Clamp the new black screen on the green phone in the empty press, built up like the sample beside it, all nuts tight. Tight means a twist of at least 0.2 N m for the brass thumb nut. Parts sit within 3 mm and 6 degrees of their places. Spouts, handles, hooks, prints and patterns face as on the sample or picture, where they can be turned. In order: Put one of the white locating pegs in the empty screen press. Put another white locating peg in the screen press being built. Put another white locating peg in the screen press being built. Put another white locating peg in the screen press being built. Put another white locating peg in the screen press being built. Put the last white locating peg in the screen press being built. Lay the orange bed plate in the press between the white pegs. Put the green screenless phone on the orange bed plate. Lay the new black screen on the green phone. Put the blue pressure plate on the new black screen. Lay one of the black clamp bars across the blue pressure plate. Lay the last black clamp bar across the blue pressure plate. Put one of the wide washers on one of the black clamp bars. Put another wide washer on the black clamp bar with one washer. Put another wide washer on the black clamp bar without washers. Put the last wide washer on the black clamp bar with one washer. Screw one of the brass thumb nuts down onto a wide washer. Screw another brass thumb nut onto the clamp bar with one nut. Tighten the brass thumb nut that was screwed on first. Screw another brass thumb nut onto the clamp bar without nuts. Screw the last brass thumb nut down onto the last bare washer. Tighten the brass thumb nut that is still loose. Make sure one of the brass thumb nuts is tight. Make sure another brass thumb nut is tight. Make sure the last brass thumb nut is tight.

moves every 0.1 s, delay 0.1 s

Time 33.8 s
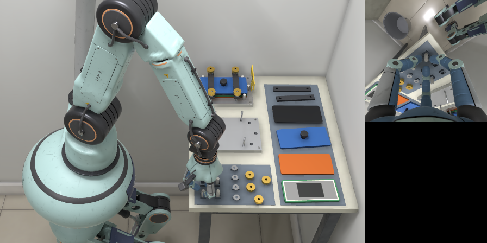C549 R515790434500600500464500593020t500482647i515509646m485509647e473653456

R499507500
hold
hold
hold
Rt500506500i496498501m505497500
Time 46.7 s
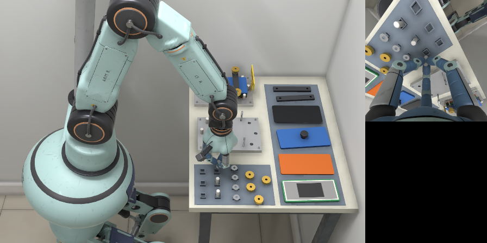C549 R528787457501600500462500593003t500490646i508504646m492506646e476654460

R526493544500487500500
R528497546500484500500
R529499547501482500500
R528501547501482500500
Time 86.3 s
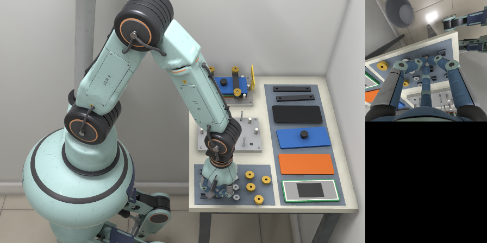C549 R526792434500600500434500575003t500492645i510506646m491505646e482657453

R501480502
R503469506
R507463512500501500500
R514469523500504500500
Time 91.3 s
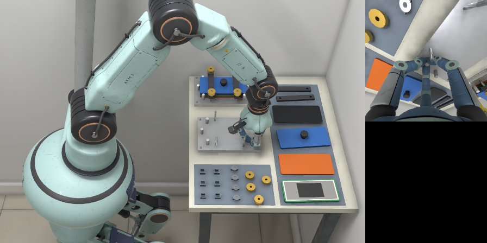C549 R554792479500600500489500599004t500492646i510506646m491505646e496665468

Rt500496499i503502499m497502499
Rt500489499i509505499m492505499
Rt500476500i521512500m480512500
Rt500470501i528516501m473516501
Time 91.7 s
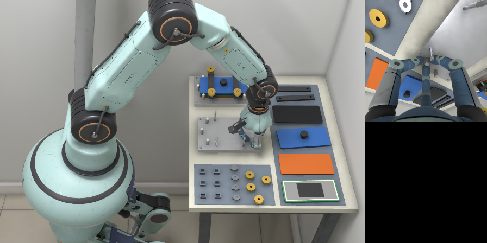C549 R554792479500600500489500599020t500483645i516510645m485509646e496665468

Rt500469501i528516501m472516501
Rt500479500i518510500m481511500
Ri509505500
hold
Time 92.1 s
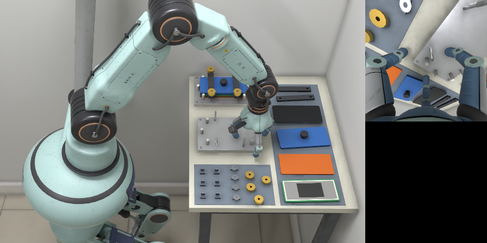C549 R554792479500600500489500599088t500448647i545526646m455526647e496665468

hold
Rt500499500
R500499500
R500496500
R500492500500501500500
R501490500500504500500
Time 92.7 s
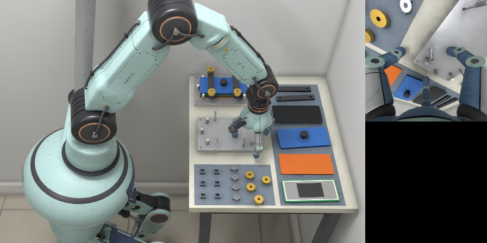C549 R554791479500600500489500599092t500446646i547527647m453527647e496664468

R503490498500510500500
R509491495499520500500
R517494492498531500500
R525497488498539501500
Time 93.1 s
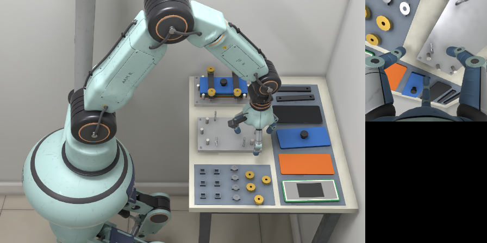C549 R556787478501600499505501600092t500446646i547527647m453527647e494663467

R531498485499543501500
R535499483499545501500
R535499482498545501500
R534500483498545501500
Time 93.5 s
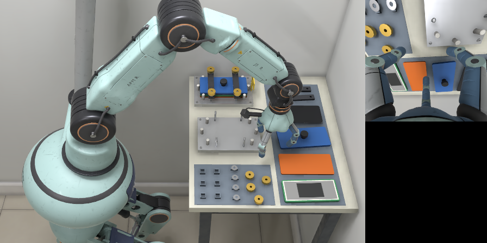C549 R569786471498600497563503578092t500446646i547527647m453527647e502669466

R533502484499545502500
R528503486499540502500
R521504489499533501500
R513505493500522500500
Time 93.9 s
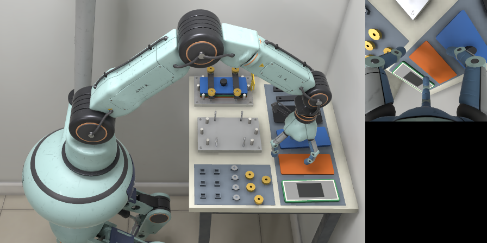C549 R583787464493600498597508523093t500446646i547527647m453527647e512679463

R506507497500512500500
R502506499500505500500
hold
R500501500
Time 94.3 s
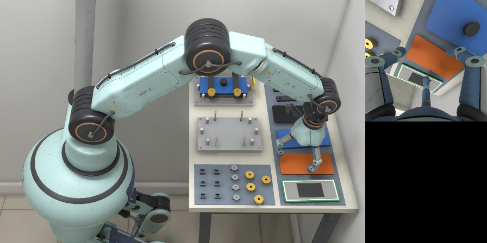C549 R586789463492600500600508501093t500446646i547527647m453527647e516683462

hold
hold
hold
R500509499
R499517498
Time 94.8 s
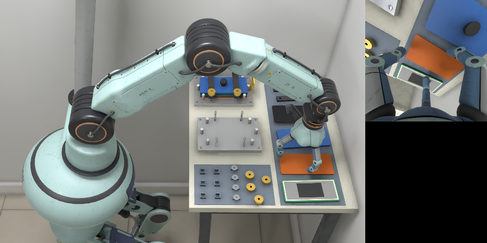C549 R586790463492600500600508501093t500446646i547527647m453527647e516683462

R500517498
R500511499500500499500
R500506499
hold
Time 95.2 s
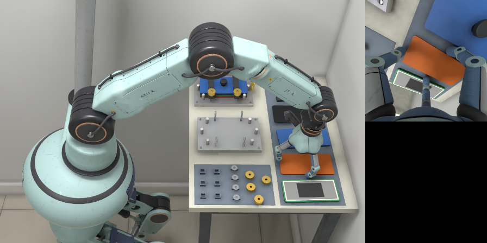C549 R586796462492600500600508500093t500446646i547527647m453527647e518686461

hold
hold
Rt500520500i487492500m513492500
Ri490494502m510494502
Ri490494502m510494502
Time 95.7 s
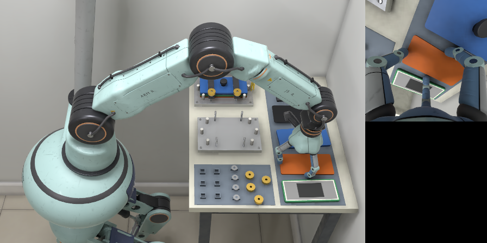C549 R586796462493600500600507501076t500457647i541524647m459524647e518686461

Ri491495502m509495502
Rt500502500i490495501m511495501
Ri488496500m512495500
Rm512497499
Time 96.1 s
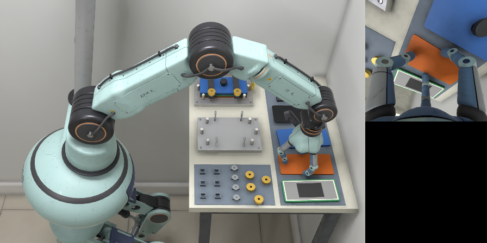C549 R586796462493600500600507501065t500466646i538520650m462520650e518685461

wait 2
R499495501
R498486501
R497473501
R495463502
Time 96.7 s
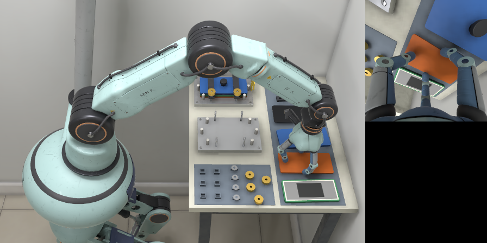C549 R586793462493600500600507500064t500466646i538520650m462520650e516684462

R488460506
R481463510
R472475514
R465486517
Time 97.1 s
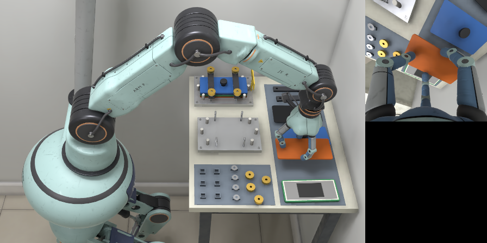C549 R581777464493600500600507501064t500466646i538520650m462520650e508674462

R460495520
R457499521
R456500522
R457500521
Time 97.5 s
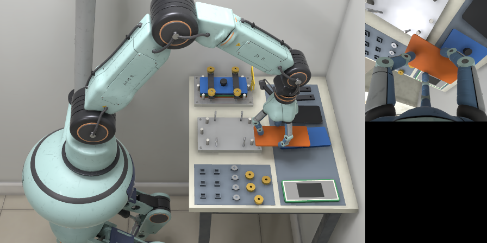C549 R564773473493600500600507500064t500466646i538520650m462520650e495664465

R456500522
R456500522
R457503521
R461507520501500500500
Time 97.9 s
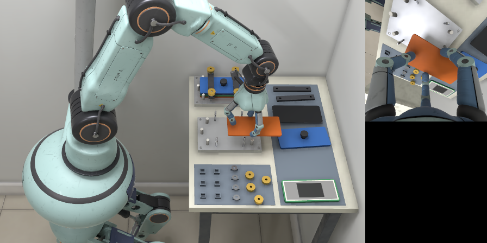C549 R545773482493600500600507501064t500466646i538520650m462520650e482657466

R469516516
R479523511
R489524506
R496519502
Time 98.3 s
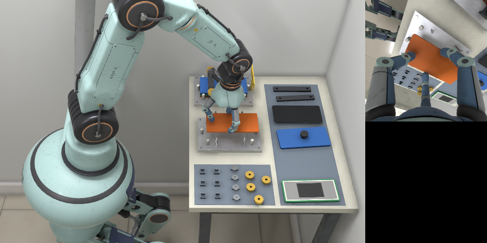C549 R531780489494600500600506501064t500466646i538520650m462520650e478655468

R499510500500500500500
hold
R500500500
hold
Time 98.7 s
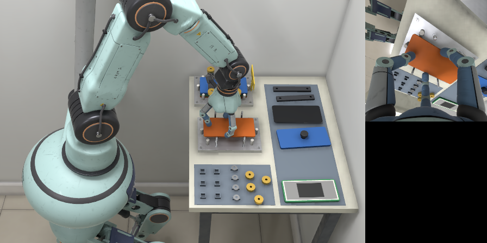C549 R530785490493600500600507501064t500466646i538520650m462520650e481656469

hold
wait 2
R501500500
R502500500
R502502500501501499500
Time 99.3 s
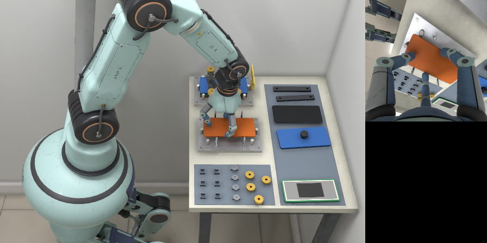C549 R530785490493600500600507501064t500466646i538520650m462520650e481656469

R501504500
R500505500500500500500
R500505500
R500505500
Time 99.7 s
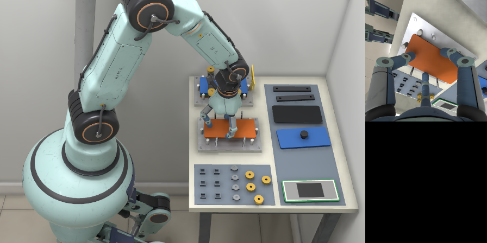C549 R530787490494600501600506500064t500466646i538520650m462520650e482657469

R500505500
R500504500
R500504500
R500505500
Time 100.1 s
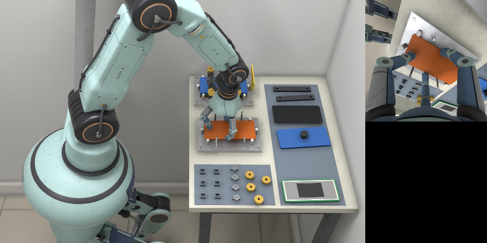C549 R530789490494600501600506500064t500466646i538519650m462520650e484658470

R500505500
R500505500
R500505500
R500504500
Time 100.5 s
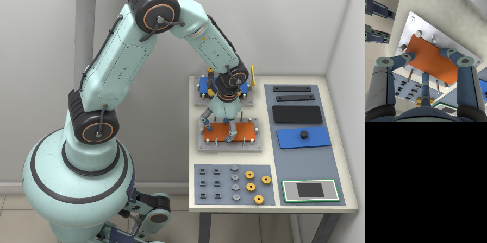C549 R530791490494600501600506500064t500466646i538519650m462520650e486659470

hold
hold
Ri511506500m489506500
Ri517510499m483510499
hold
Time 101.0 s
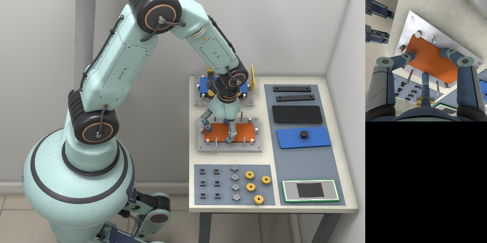C549 R530792490494600501600506500064t500466646i538519650m462520650e486659470

Ri509506498m491506498
Ri499501498m501501498
Ri497500498
Ri496499498m504499498
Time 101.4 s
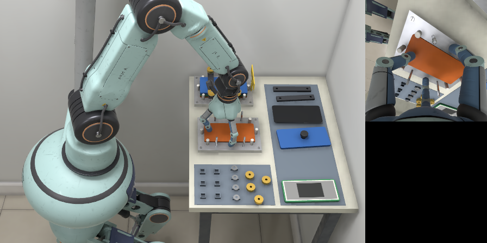C549 R530792490494600501600506500086t500466646i552529649m448529648e486659470

hold
Ri498500499
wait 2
R500493500
R500486500
R500489500
